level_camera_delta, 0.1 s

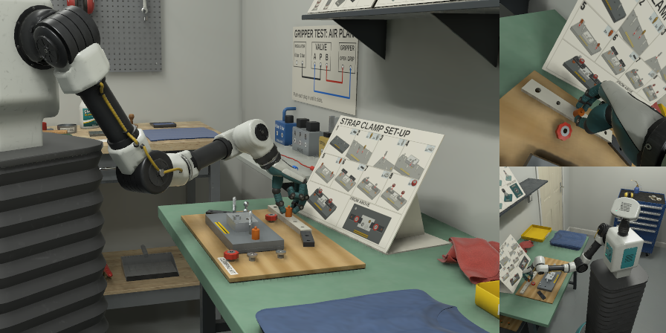R 102 432 1649, 0 100 0, 95 0 30, 14, tips 15 32 124, 24 61 126, 7 62 125, -10 40 66, -21 39 60. Base. Camera 481, 0 19 98, 100 0 0

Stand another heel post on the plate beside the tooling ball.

R500500500500500500497t500499500i500497500m500495500r500500500l500500500 B500500500
